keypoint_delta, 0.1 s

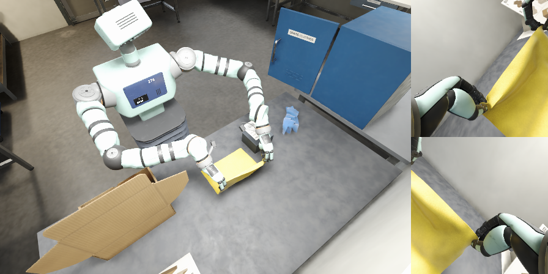R 3 785 351, 15 98 -11, 56 -18 -81, 0, tips 14 36 102, 18 47 104, 4 45 104. L 200 787 468, 2 98 -22, -33 21 92, 0, tips 12 -35 103, 17 -45 104, 4 -46 104. Base. Camera 925, -6 79 61, 100 7 0

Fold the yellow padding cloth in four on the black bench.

R502500497t500503499i500498499m500500500 L502500496501499501501500500t502495498i500505498m500501500 B500500500
